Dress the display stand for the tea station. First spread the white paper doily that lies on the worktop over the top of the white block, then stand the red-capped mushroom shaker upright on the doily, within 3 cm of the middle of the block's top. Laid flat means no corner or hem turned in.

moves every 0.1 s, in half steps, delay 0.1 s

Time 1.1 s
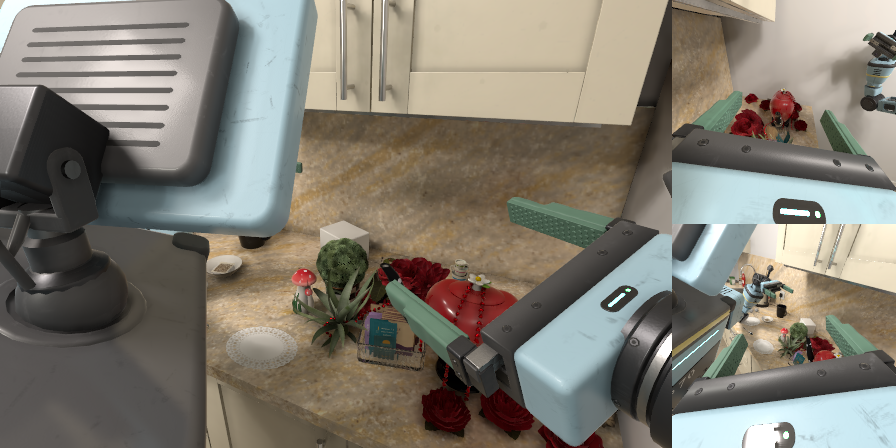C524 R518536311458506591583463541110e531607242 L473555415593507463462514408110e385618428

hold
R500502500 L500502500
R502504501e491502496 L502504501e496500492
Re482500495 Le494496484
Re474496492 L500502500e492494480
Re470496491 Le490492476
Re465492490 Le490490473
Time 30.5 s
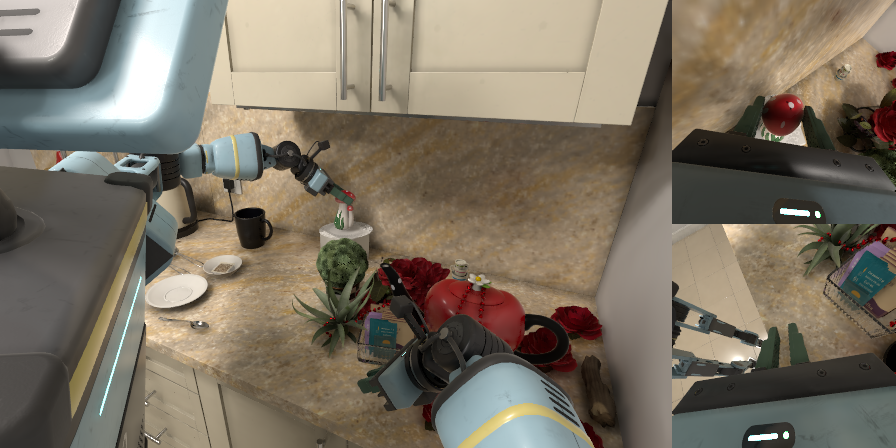C524 R506622359447571547567500575014e526577256 L505595496577562517521500402053e399554444

L500508500
hold
hold
L500504500500500500521
hold
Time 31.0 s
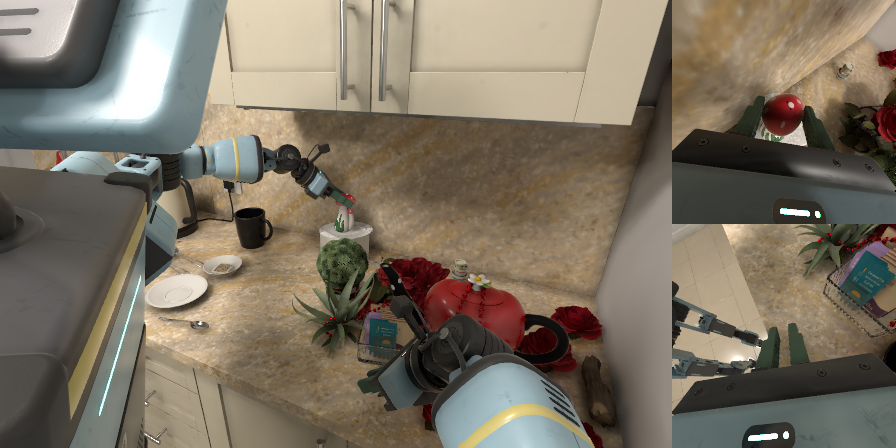C524 R506622359447571547567500575014e526577256 L505596496577561517521500402053e399554444

hold
L500498500
L494496498500500500506
L467488491
L437480485500500500505
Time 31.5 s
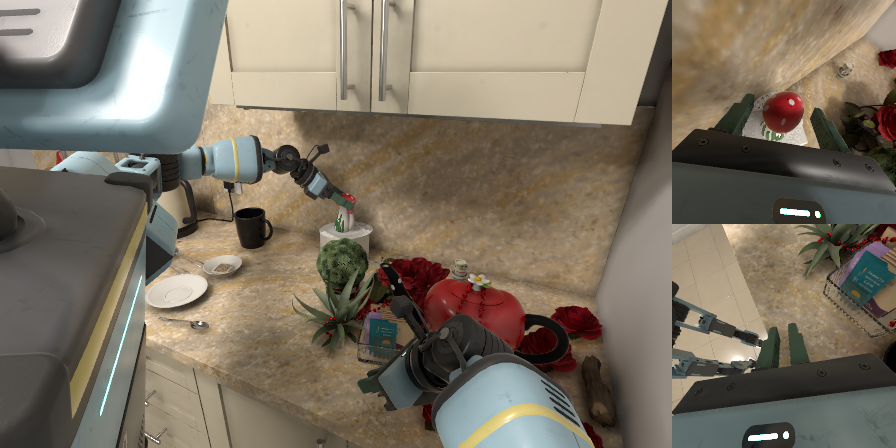C524 R506622359447571547567500575014e526577256 L504596496577562517521500402080e399554444

L418476477498500499500e415556482
L413480468
L415488457
L425494447500500500503
L438498452
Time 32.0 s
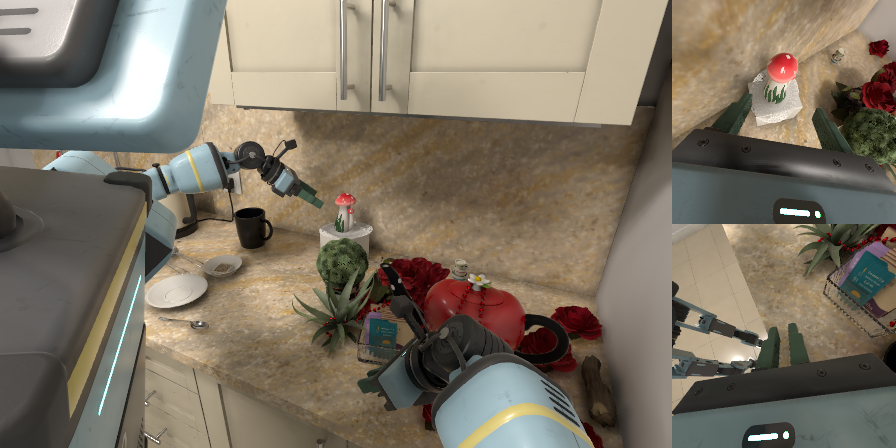C524 R506622359447571547567500575014e526577256 L482591487577561517522500402088e377569438

L450500463
L468500475499502502500
L483500486
hold
L500500497
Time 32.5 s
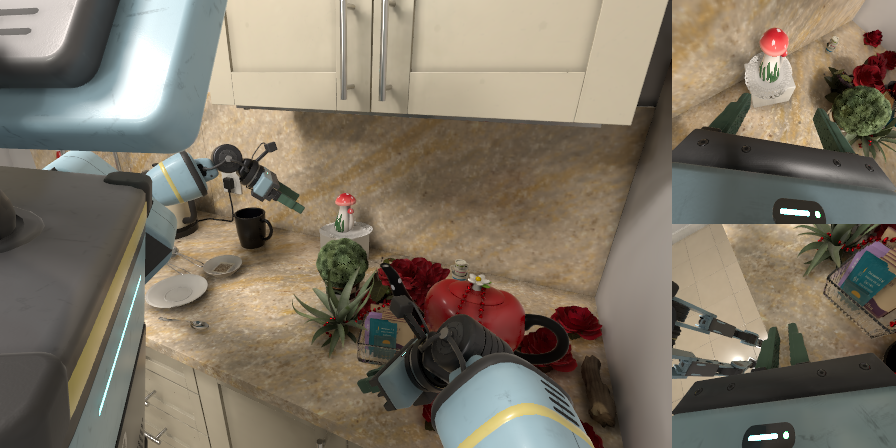C524 R506622359447571547567500575014e526577257 L472591480577562517521500402088e367578431

hold
L500500500
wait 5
L500498500
hold
hold
hold
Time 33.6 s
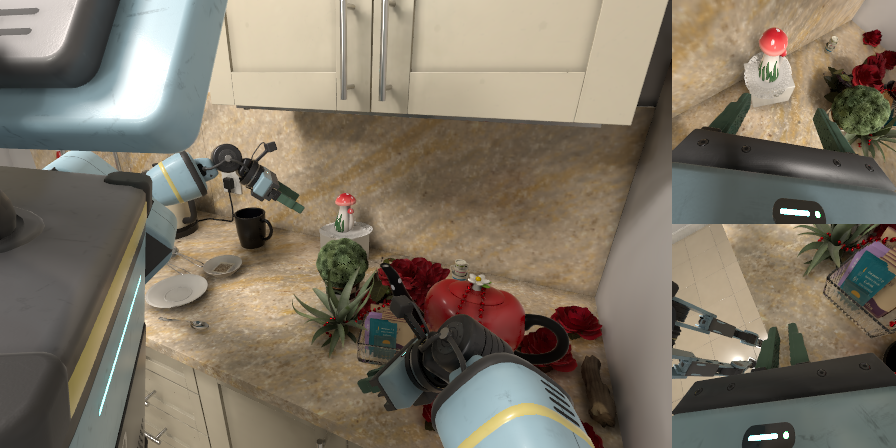C524 R506622359447571547567500575014e526577256 L472591479577562517521500402088e367578431

hold
hold
hold
hold
hold
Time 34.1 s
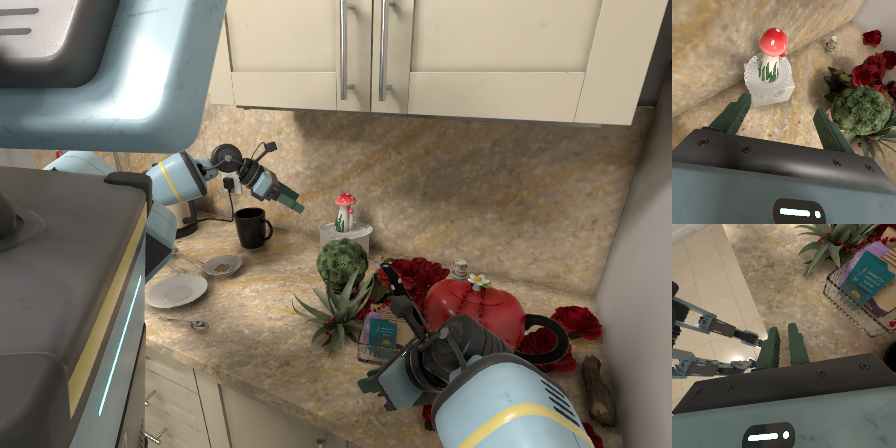C524 R506622359447571547567500575014e526577256 L472591479577562517521500402088e367578431

hold
hold
hold
hold
hold
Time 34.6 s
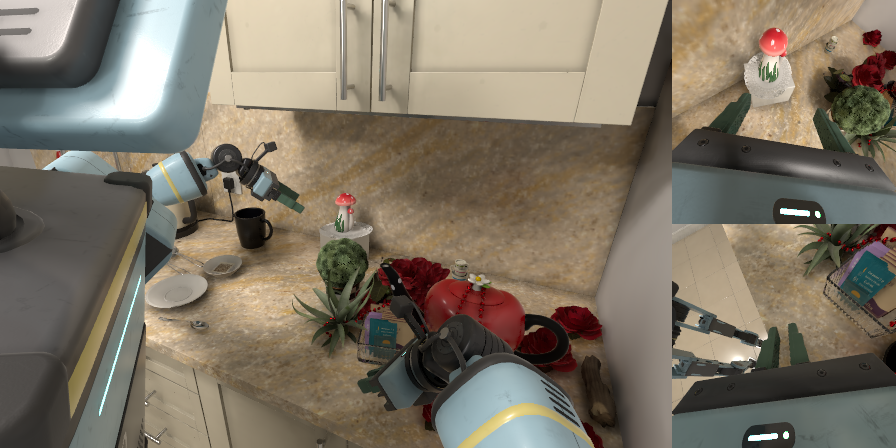C524 R506622359447571547567500575014e526577256 L472591479577562517521500402088e367578431

done
